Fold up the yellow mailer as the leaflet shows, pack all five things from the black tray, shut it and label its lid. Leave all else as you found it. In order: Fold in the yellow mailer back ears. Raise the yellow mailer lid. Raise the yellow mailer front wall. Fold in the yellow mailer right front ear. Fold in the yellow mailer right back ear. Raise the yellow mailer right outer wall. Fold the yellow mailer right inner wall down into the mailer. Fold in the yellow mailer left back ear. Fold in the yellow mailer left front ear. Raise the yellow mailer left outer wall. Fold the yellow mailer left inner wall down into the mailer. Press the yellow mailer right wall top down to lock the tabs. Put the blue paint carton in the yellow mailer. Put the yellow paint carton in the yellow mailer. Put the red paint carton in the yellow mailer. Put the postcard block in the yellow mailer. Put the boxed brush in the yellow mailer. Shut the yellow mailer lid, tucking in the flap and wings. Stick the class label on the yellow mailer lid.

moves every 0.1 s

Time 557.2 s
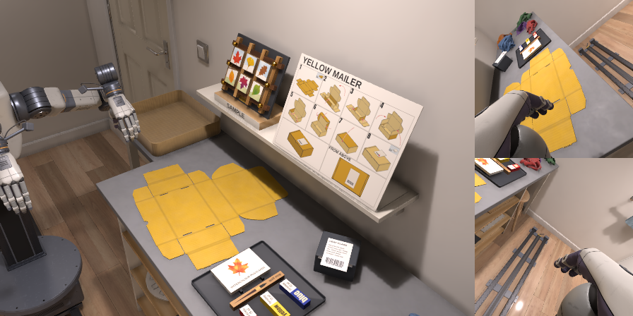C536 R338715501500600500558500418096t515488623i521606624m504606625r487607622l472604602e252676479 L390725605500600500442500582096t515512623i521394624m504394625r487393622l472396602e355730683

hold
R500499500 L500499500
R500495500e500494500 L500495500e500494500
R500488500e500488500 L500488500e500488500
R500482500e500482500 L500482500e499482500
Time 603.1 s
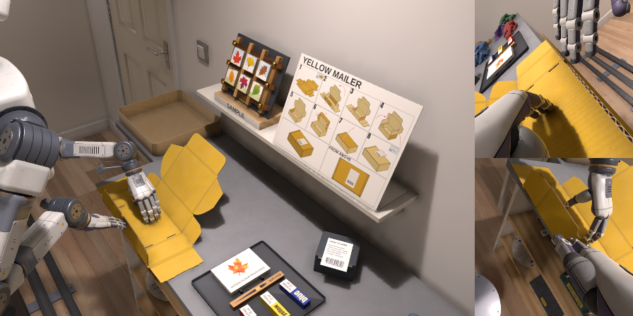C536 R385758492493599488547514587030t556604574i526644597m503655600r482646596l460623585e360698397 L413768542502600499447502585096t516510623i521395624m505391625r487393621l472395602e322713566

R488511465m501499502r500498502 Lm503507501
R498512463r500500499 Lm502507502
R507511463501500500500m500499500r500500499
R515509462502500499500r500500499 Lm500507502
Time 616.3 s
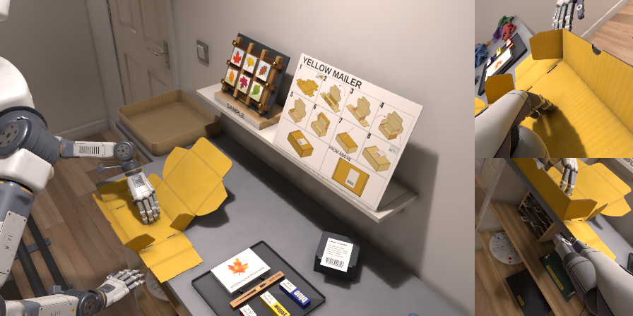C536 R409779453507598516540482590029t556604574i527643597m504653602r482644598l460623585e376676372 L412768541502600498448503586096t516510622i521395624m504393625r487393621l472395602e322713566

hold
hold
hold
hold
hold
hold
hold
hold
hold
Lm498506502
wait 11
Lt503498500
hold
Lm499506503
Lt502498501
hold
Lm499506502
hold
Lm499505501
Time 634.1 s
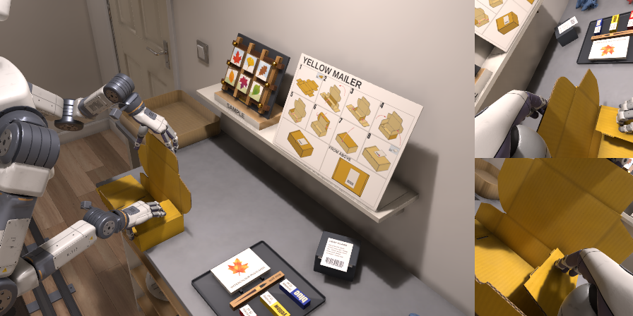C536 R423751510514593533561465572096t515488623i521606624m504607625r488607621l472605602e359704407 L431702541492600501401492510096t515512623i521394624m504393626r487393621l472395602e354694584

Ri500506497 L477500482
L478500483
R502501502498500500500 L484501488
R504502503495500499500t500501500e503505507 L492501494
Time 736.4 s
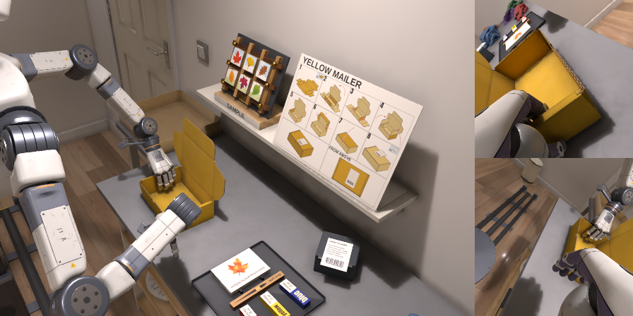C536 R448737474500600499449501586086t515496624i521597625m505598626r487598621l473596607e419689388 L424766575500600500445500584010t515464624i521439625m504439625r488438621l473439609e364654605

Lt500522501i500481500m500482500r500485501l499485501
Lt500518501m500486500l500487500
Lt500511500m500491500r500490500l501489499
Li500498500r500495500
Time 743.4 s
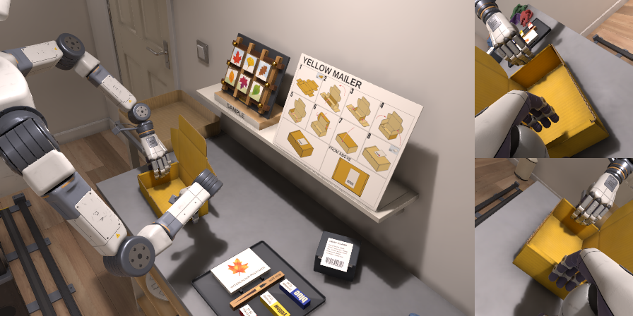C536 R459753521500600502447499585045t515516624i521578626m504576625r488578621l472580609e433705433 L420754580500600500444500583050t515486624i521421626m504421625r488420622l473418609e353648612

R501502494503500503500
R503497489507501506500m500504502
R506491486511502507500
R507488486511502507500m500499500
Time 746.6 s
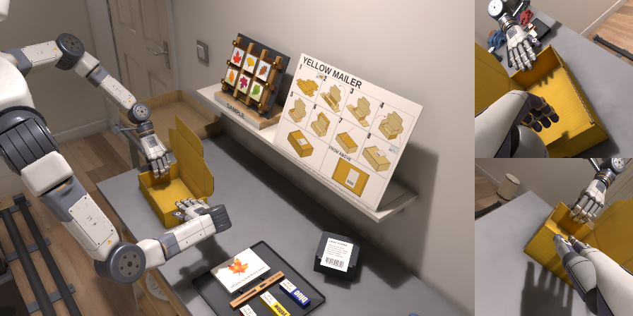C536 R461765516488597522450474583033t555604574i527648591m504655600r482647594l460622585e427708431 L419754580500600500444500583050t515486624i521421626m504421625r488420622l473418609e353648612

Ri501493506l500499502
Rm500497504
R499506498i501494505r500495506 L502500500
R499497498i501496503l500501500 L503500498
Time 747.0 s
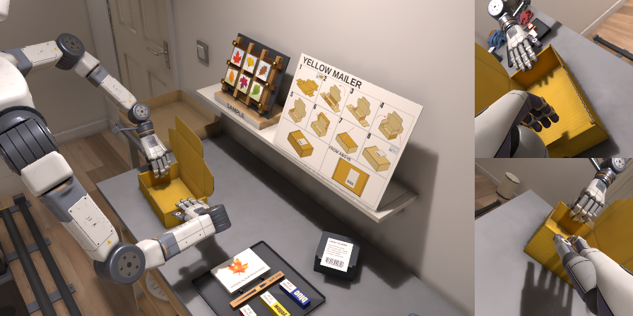C536 R461765516489597522450475583031t555604574i527644594m504656599r482647595l460622586e427708430 L420753580500600500444500583050t515486624i521421626m504421625r488420622l473418609e353648612

R499489499i501496504r500494507 L504500497
R498483500i500497504r500495506l501500500 L503500496
R498478501m500498502r500496504 L503500496
R498476501i499500502m500500499r500501499l500499500 L502500495
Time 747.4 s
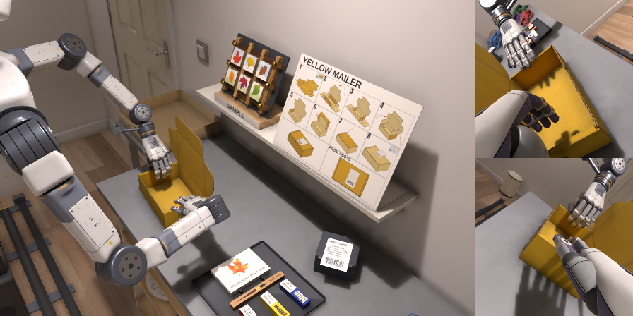C536 R460758516489598518450479584027t555604574i527641598m504652604r482641602l461620588e428707428 L421753579500600500444500583050t515486624i521421626m504421625r488420622l473418609e354647611

R499478501499501500500r500503496l500499500 L502500493
R500480500i499501500m500502498r500504496l499503496 L502500488
R500482500i500502498m500501499 L503500485
R500483500r500501499 L504500483
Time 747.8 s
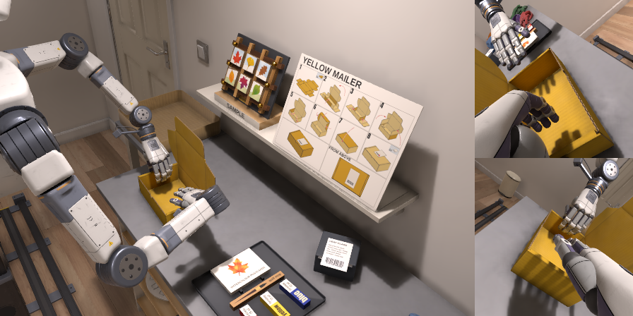C536 R460750516490598517450480584029t555604574i527643598m504653602r482645598l461620589e429706426 L422753574500600500444500583050t515486624i521421626m504421625r488420622l473418609e356647610

R500484500 L504500484
R500484500 L503500483
R500487500 L502501487
R500493500
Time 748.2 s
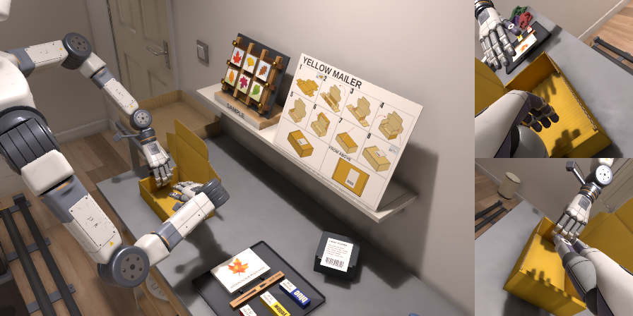C536 R460745516490598517450480584029t555604574i527643597m504653602r482645598l461621588e431705425 L423754569500600500444500583050t515486624i521421626m504421625r488420622l473418609e359646609

Lt500499500
L500500500
Lt500498500
R502500499 L500498500
R508498494498502499500 L498486504
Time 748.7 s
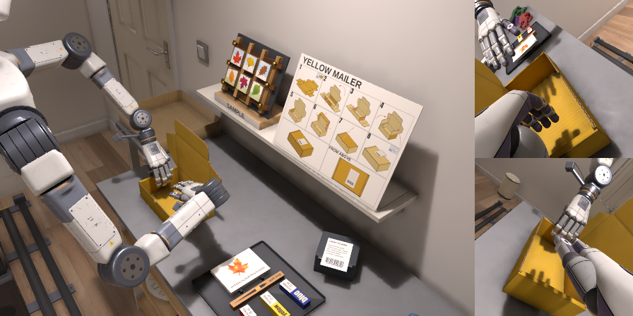C536 R460744516490598517451480585029t555604574i527643597m504653602r482645598l461621588e431705425 L423753568500600500444500583049t515485624i521421626m504421625r488420622l473418609e360646609

R515495489497504498500 L494472508
R519493485496506498500 L486465513500497499500t500501500
R519493484495507498500 L475468515500493499500
R519494484495507498500 L462476521499488499500
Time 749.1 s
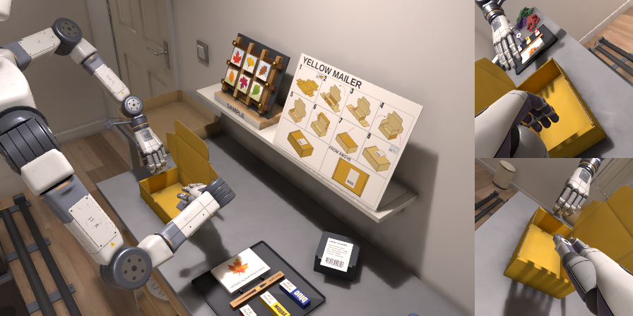C536 R468742510493599512457486589029t555604574i527643597m504653602r482645598l461621588e433702422 L416740574501600500439501580049t515485624i521421626m504421625r488420622l473418609e352635613

R519494485495506498500 L452483525498484499500
R520494485495506498500 L446488528497482498500
R519494485495506498500 L445488527498482498500
R519494485495506498500 L446488526498483498500e422495503
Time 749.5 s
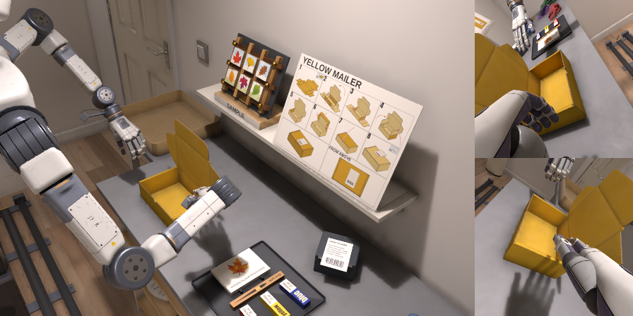C536 R476740503497600506465493593029t555604574i527643597m504653602r482645598l461621588e436699419 L395735584504600498422505563050t515486624i521421626m504421625r488420622l473418609e327628619

R519494484495507498500 L446487526498483498500
R520494484495507498500 L446488526498483498500
R519493486496506498500 L448489526498483499500
R512496491 L466494517499489499500
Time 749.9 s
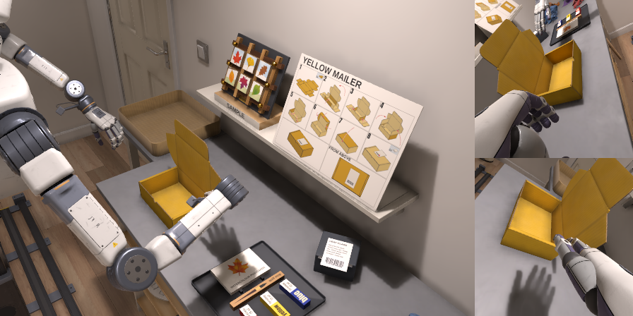C536 R483737497499600500473500596029t555604574i527643597m504653602r482645598l461621588e439697416 L375730594508600496410509543050t515486624i521421626m504421625r488420622l473418609e291632614

R505499497499501499500 L486498507500495500500
hold
hold
R500501500
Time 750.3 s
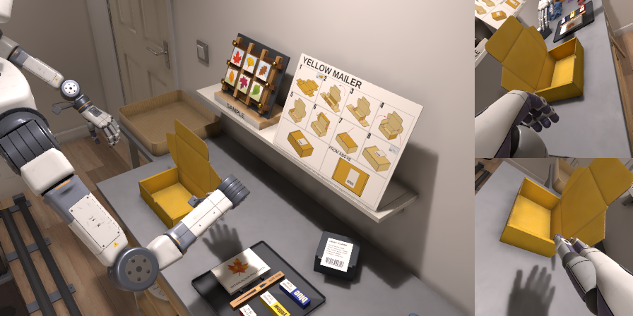C536 R484737497500600500473500596029t555604574i527643597m504653602r482645598l461621588e439697416 L374730595508600497409509541050t515486624i521421626m504421625r488420622l473418609e285633612

hold
hold
L499499501
hold
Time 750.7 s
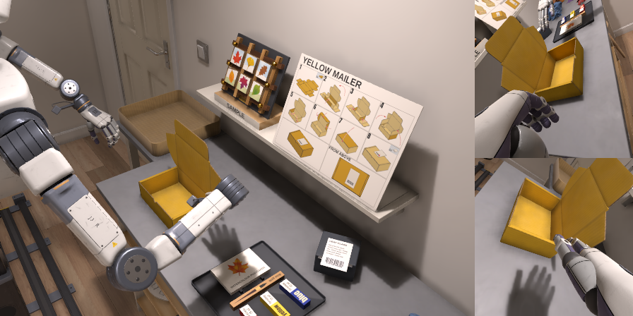C536 R484737497500600500473500596029t555604574i527643597m504653602r482645598l461621588e439697416 L373730595508600497409509541050t515486624i521421626m504421625r488420622l473418609e285633612

L500500501
hold
hold
hold
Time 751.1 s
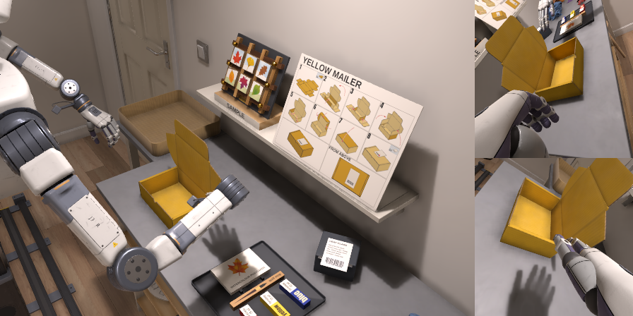C536 R484737497500600500473500596029t555604574i527643597m504653602r482645598l461621588e439697416 L373730595508600497409509541050t515486624i521421626m504421625r488420622l473418609e285634612

Rt503498501i500499502l500499500
Rt519481511i498491510m500494506r501498502
Rt522452530i496478520m500483515r502490509l501500500
Rt500425544i495470522m500467520r503481515l504496504
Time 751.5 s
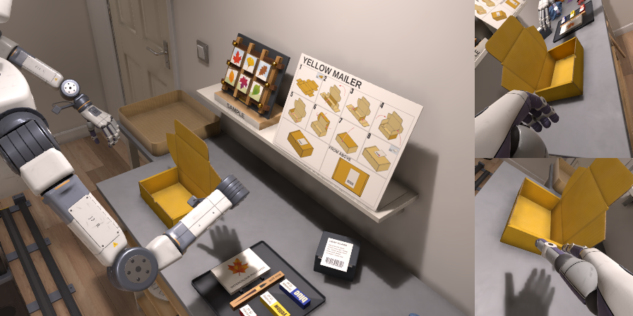C536 R484737497500600500473500596045t577575593i524629611m504642613r484639604l462618591e439697416 L373730595508600497409509541050t515486624i521421626m504421625r488420622l473418609e285634612

Rt456410540i496472517m500468515r504476517l508491508
Rt445429522m500475509r503473514l509488510
Rt458459504m500485503l506492506
Rt482481497m500491501r501489504l503495503
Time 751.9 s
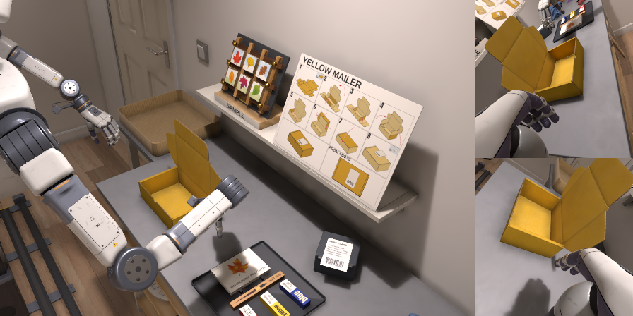C536 R484737497500600500473500596096t523493625i521606624m504609625r487609620l471606601e439697416 L373730595508600497409509541050t515486624i521421626m504421625r488420622l473418609e285634612

Rt489493498
R500499500 L500499500
hold
Re500507501 L500499500e494508497
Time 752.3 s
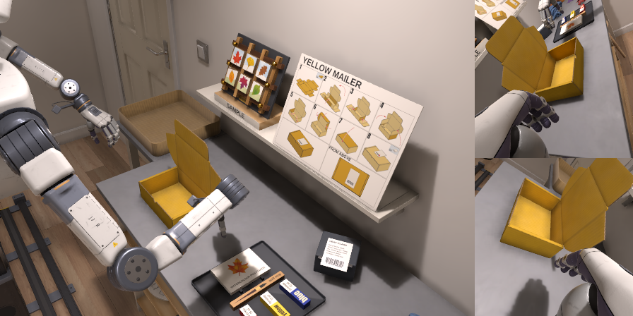C536 R484737497500600500473500596096t515488623i521606624m504606625r488607621l473601604e439697416 L373730595508600497409509541050t515486624i521421626m504421625r488420622l473418609e285633612

Re502512501 Le489515495
Re504515499 Le486520493
Re505514499 Le486520493
Re505513499 Le488520493
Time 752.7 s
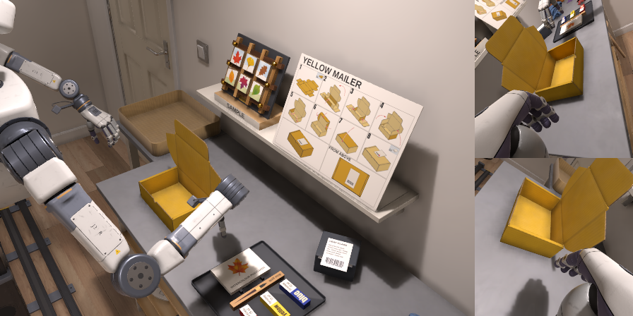C536 R484737497500600500473500596096t515488623i521606624m504606625r488607621l473601604e440702415 L373730595508600497409509541050t515486624i521421626m504421625r488420622l473418609e280640609

Re504511499 L500500500e490517495
R500501500 Le493513496
hold
R500500500
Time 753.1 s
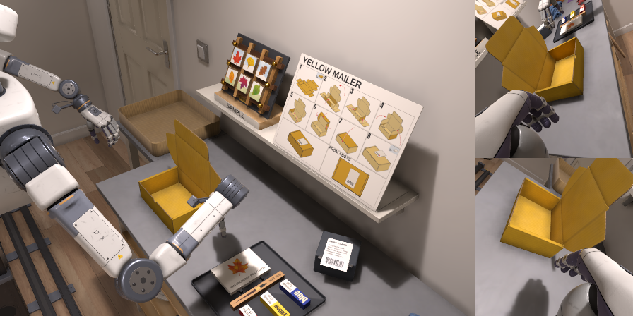C536 R484737497500600500473500596096t515488623i521606624m504606625r488607621l473601604e441705415 L373730595508600497409509541050t515486624i521421626m504421625r488420622l473418609e277646608

hold
hold
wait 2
L501500500
L502499499499501498500
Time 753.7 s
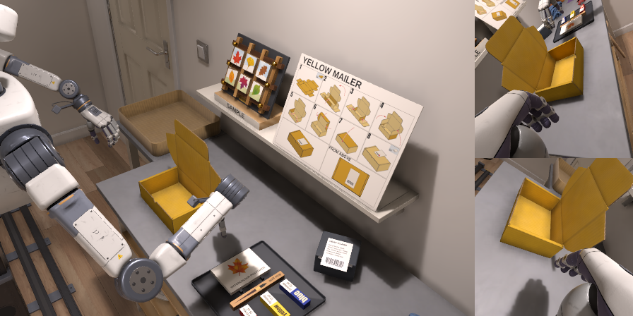C536 R484737497500600500473500596096t515488623i521606624m504606625r488607621l473601604e441705415 L374730595508600497409509541050t515486624i521421626m504421625r488420622l473418609e277645608

L504497498499501497500
L505495497498501496500
L507494497498500495500
L509493497498500493500
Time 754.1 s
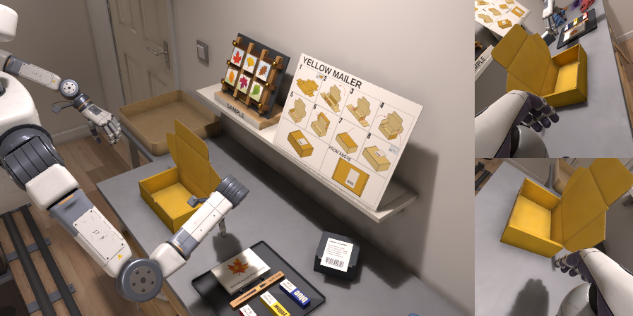C536 R484737497500600500473500596096t515488623i521606624m504606625r488607621l473601604e441705415 L376728594514599494411515542050t515486624i521421626m504421625r488420622l473418609e277645608

L511491497498500492500
L512489498498500491500
L513488500499499490500
L514488501500498489500
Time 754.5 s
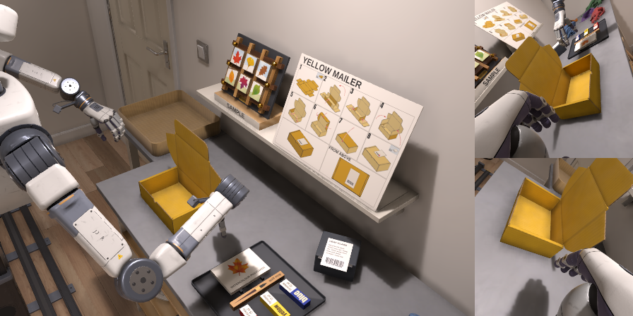C536 R484737497500600500473500596096t515488623i521606624m504606625r488607621l473601604e441705415 L382723594527596493413527541050t515486624i521421626m504421625r488420622l473418609e277646608

L515487503500497489500
L515487506500496489500
L515487509501495489500e500499500
L513489512502493490500e500499500
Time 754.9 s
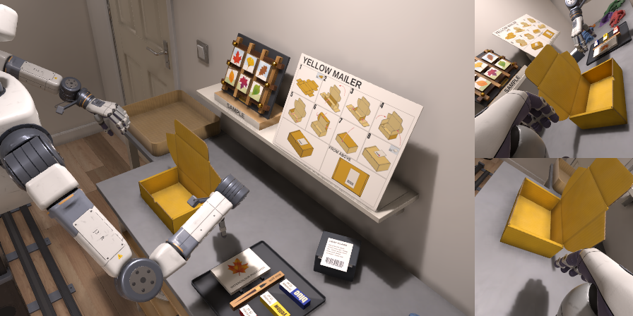C536 R484737497500600500473500596096t515488623i521606624m504606625r488607621l473601604e441705415 L388718596541591495416540536050t515486624i521421626m504421625r488420622l473418609e277646607

L512490514504492492500e499499500
L510492517504491494500
L508495518505490496500
Re500501500 L504498519505490498500e500499500
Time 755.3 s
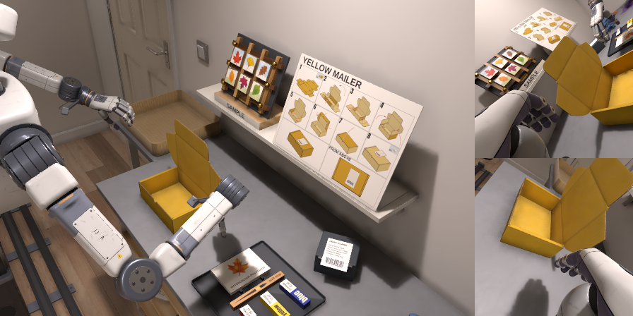C536 R484737497500600500473500596096t515488623i521606624m504606625r488607621l473601604e441705415 L392715603548588506415544528050t515486624i521421626m504421625r488420622l473418609e277646607

L501501519505490500500e499499500
L499504519505491502500
L495509516504492505500e500501500
L492511514504493507500e499500500
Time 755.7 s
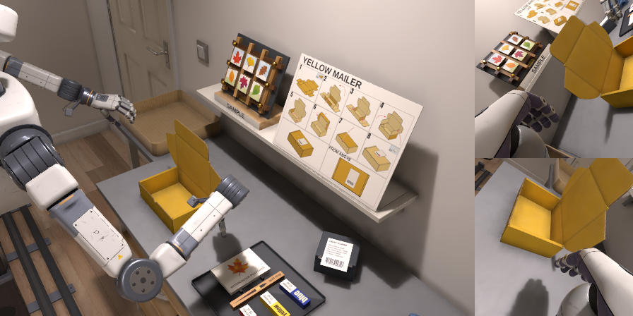C536 R484737497500600500473500596096t515488623i521606624m504606625r488607621l473601604e441705415 L391717611543589517411540520050t515486624i521421626m504421625r488420622l473418609e277646607

L489513511503494510500e500500499
L487514507502496511500e500500499
L487514502501499511500e500500500
L486515498500501511500e500500500
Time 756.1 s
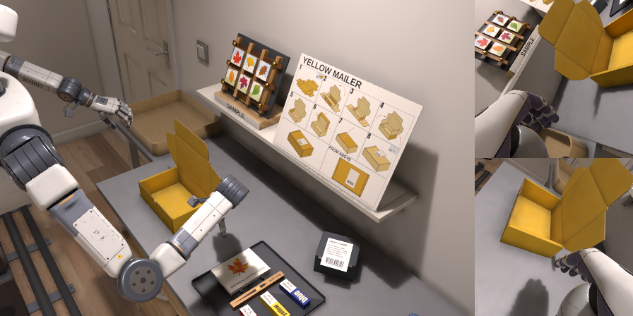C536 R484737497500600500473500596096t515488623i521606624m504606625r488607621l473601604e441705415 L386723613529593521405526517050t515486624i521421626m504421625r488420622l473418609e276646607

L486514495498502511500e500501500
L486513491497504511500e500501499
L486511488496506510500e500501499
L488509485495507509500e500500500
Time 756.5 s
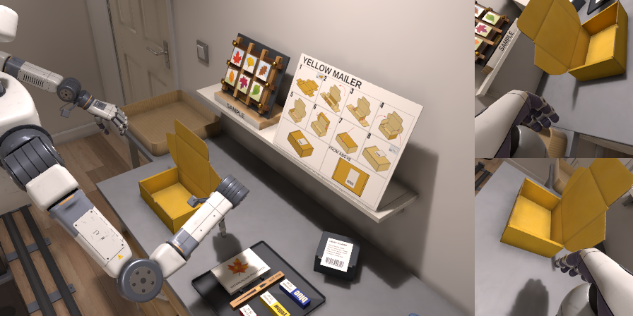C536 R484737497500600500473500596096t515488623i521606624m504606625r488607621l473601604e441706415 L379728609516597515403513522050t515486624i521421626m504421625r488420622l473418609e276646607

L489507484495507507500
L490505484494508506500
L491503484494508505500
L493501484494508503500
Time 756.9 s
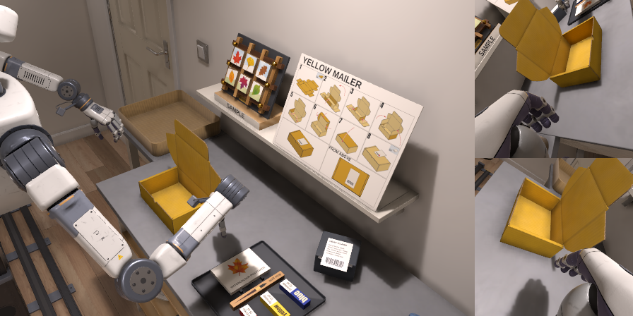C536 R484737497500600500473500596096t515488623i521606624m504606625r488607621l473601604e441706415 L375730603510599507405507531050t515486624i521421626m504421625r488420622l473418609e276647607

L494501485495507502500
L495500487495506502500
L497499489496506501500
L498498491496505500500
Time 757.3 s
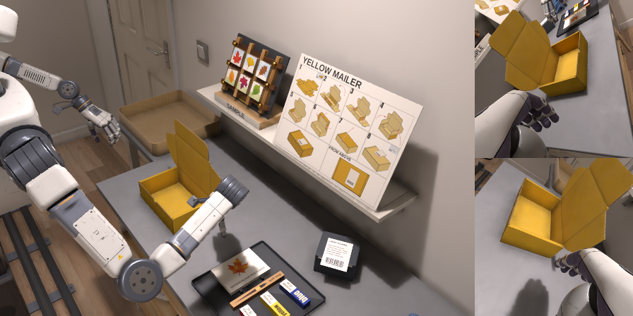C536 R484737497500600500473500596096t515488623i521606624m504606625r488607621l473601604e441706415 L374730597508600500408508539050t515486624i521421626m504421625r488420622l473418609e276647607

L498499493497504500500
L498499495
L499500497499501500500
hold
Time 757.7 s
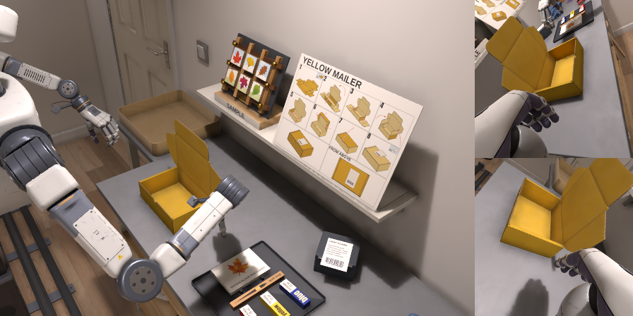C536 R484737497500600500473500596096t515488623i521606624m504606625r488607621l473601604e441706415 L373730596508600497409509541050t515486624i521421626m504421625r488420622l473418609e276647607

hold
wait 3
L501500500
hold
hold
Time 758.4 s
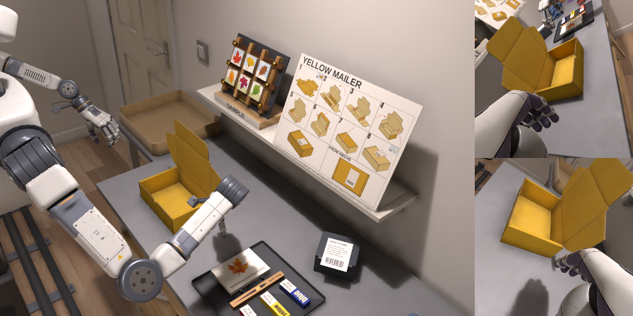C536 R484737497500600500473500596096t515488623i521606624m504606625r488607621l473601604e441706415 L373730596509600497409509541050t515486624i521421626m504421625r488420622l473418609e276647607

hold
R513503490500508500500t500504501i500496501m500495500r500495500l499495503 L500500499
R526507479500516500500t500511501i500488501m500487500r500487500l500489505
R534509472500520500500t500515501i500486501m500487500r500487500l500489504
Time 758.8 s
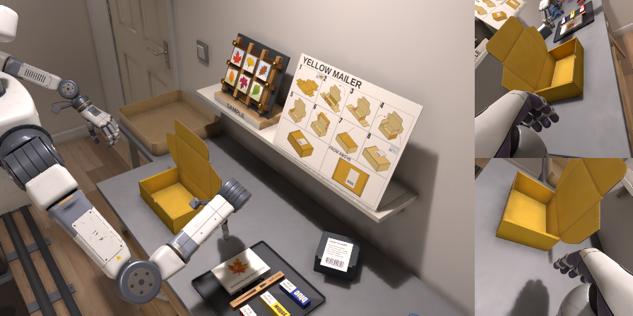C536 R488738493500600500483500599092t515493624i521600625m505601625r488601621l472595607e440705413 L373730596509600497409509541050t515486624i521421626m504421625r488420622l473418609e276647607

R534509472500520500500t500513500i500488500m499488500r500488500l500489502
R535508473500521500500t500511500i500488500m499488500r500487500l500489501
R534509474500521500500t500512500i500488500m500488500r500488500l500495500
R534508474500521499500t500502500i500494500m500492500r500493500
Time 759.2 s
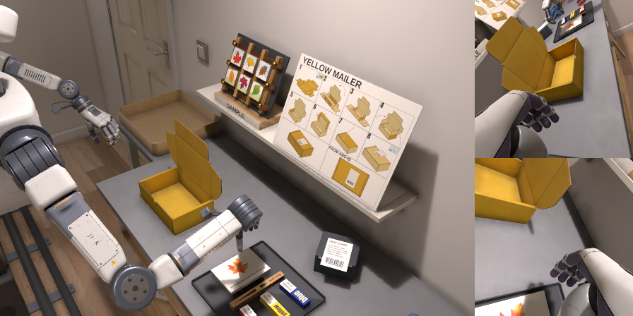C536 R502742482499600500511500599060t515509625i521583625m504584625r488584621l473582609e439704409 L373730595509600497409509541050t515486624i521421626m504421625r488420622l473418609e276647607

R534508473499520499500t500510500i500497500m500499500r500496500
R534509472499520500500t500503500i500496500m500496500r500496500l500498500
R534509473500520500500
R534509474500520499500t500506499i500496500m500497500
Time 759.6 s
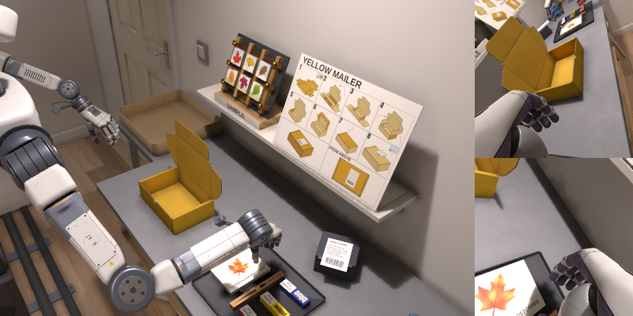C536 R515745471499600500538501592048t515515625i521578625m504579625r488579621l473581609e439704408 L373730595509600497409509541050t515486624i521421626m504421625r488420622l473418609e276647607

R534508474500521499500t501519496i500490498m500495499
R533508474500521500500t500505500i500497500m500498500
R534508473500521500500t500494501i500503500m500500501
R534508473499520499500m500502501
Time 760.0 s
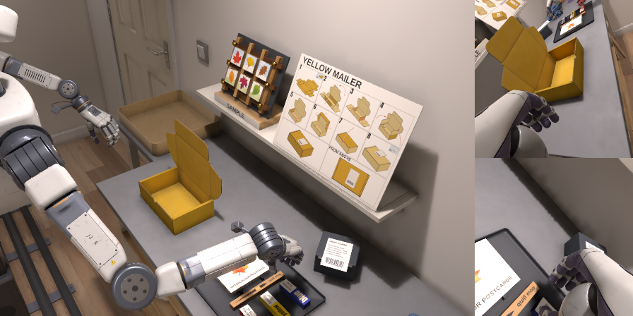C536 R529749461499600500563500578037t515523624i521574625m504576625r488578621l473580609e441703410 L373730595509600497409509541050t515486624i521421626m504421625r488420622l473418609e276647607

R531508475499518499500m500501500
R520506484500512499500t500498500
R508502494
hold
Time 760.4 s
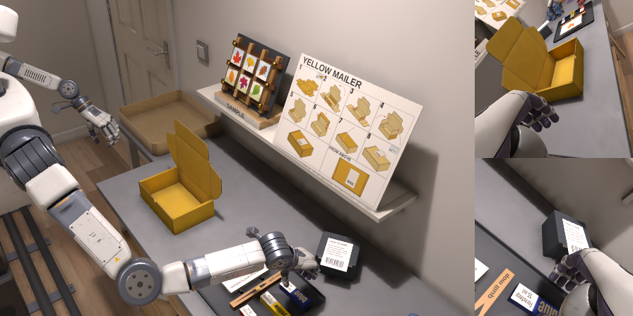C536 R537751454500600501575500566046t515516624i521577625m504577625r488578621l473580609e443702412 L373730595508600497409509541050t515486624i521421626m504421625r488420622l473418609e276647607

R500499500499500500500
hold
hold
R501519499500501500500
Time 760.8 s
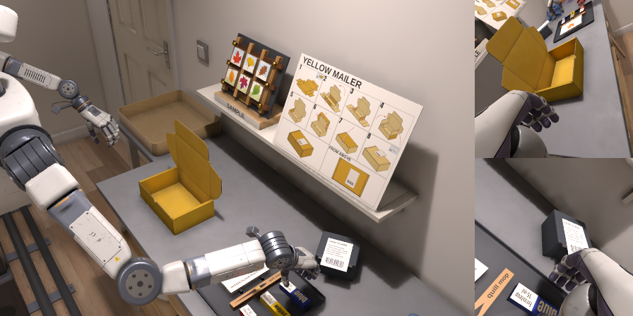C536 R537751454500600500576500566046t515516624i521577625m504577625r488578621l473580609e443702412 L373730595508600497409509541050t515486624i521421626m504421625r488420622l473418609e276647607

R503535497500502500500
R502542498
R502533500
R500520500
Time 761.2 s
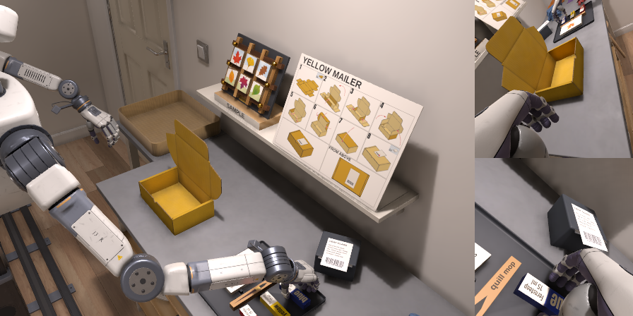C536 R538764453499600500577501564046t515516624i521577625m504577625r488578621l473580609e443704417 L373730595508600497409509541050t515486624i521421626m504421625r488420622l473418609e276647607

hold
hold
R499500500
hold
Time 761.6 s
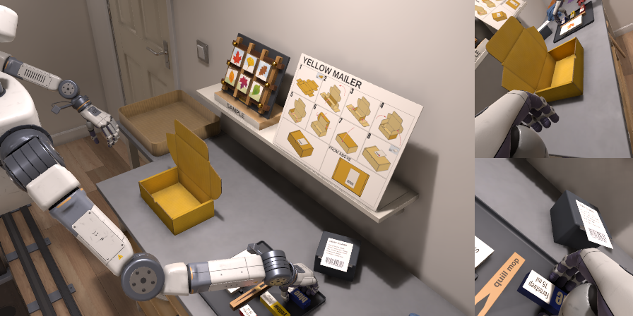C536 R538766453500600500577500564046t515516624i521577625m504577625r488578621l473580609e443705417 L373730595509600497409509541050t515486624i521421626m504421625r488420622l473418609e276647607

Rt500505500i500496500m500495500r500495500l500495500
hold
R500500500t500505500i500496500m500495500r500495500l500495500
Rt500504500i500496500m500495500r500495500l500495500
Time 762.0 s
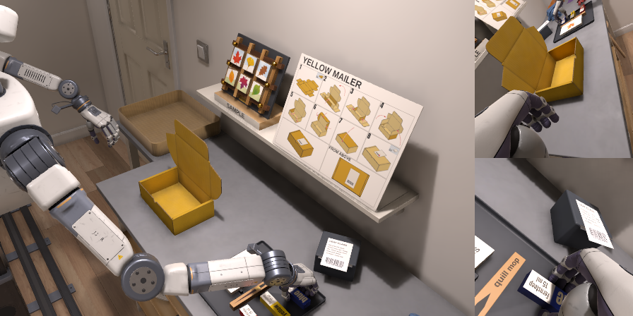C536 R538766453500600500577500564036t515521624i521573625m504572625r488573621l472575609e443705417 L373730595509600497409509541050t515486624i521421626m504421625r488420622l473418609e276647607

Rt500504500i500496500m500495500r500495500l500495500
Rt500504500i500496500m500495500r500495500l500495500
Rt500504500i500496500m500495500r500495500l500495500
Rt500504500i500496500m500495500r500495500l500495500
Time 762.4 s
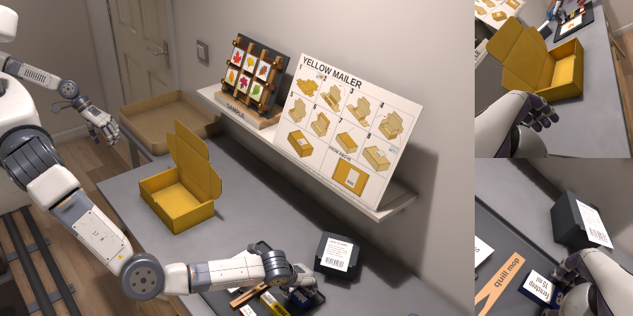C536 R538766453500600500577500564027t515525625i521568625m504566626r488566621l472568609e443705417 L373730595508600497409509541050t515486624i521421626m504421625r488420622l473418609e276647607

Rt499500500i500496500m500499500r500495500l500495500
Ri500496501r500495500l500495500
Ri500496500r499500500l500495500
Rt500506499i500500499m500498500r500499500l500498500
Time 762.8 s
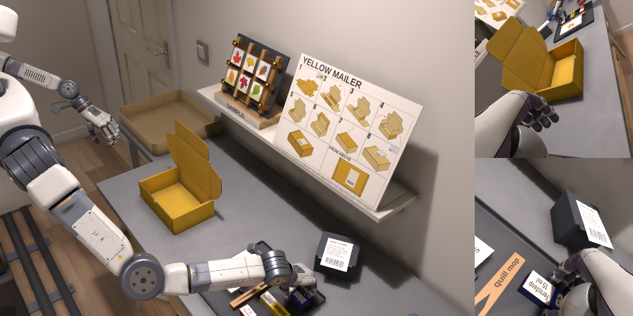C536 R538766453500600500577500564026t515524625i521565626m504565625r487563622l472562609e443705417 L373730595509600497409509541050t515486624i521421626m504421625r488420622l473418609e276647607

Rt501512498i500499499m500497499
Rt501515497i500497499m500496499r501498499
Ri500494499r500497499
Ri500492498m500495498l500499500
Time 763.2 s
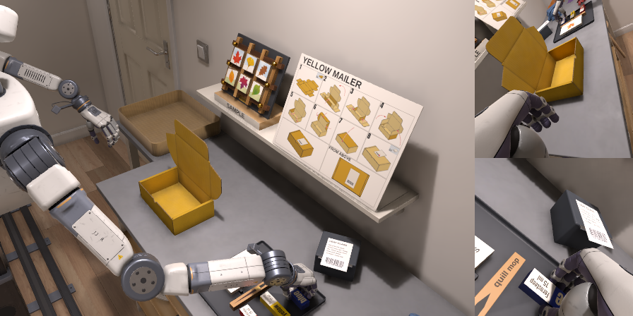C536 R538766453500600500577500564023t516527625i521566626m504565626r487563622l472562609e443705417 L373730595508600497409509541050t515486624i521421626m504421625r488420622l473418609e276647607

Rr500498499
hold
hold
R499488501
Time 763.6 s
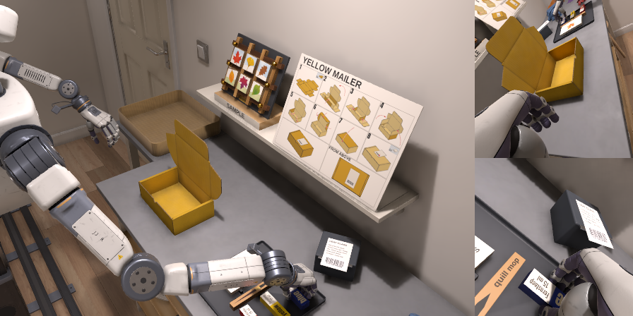C536 R538766453499600500577501564023t516527625i521566625m504564625r487563621l472561609e443705417 L373730595508600497409509541050t515486624i521421626m504421625r488420622l473418609e276647607

R496476504500498500500
R487469510500493500500
R476471518500488500500
R469472524500483500500
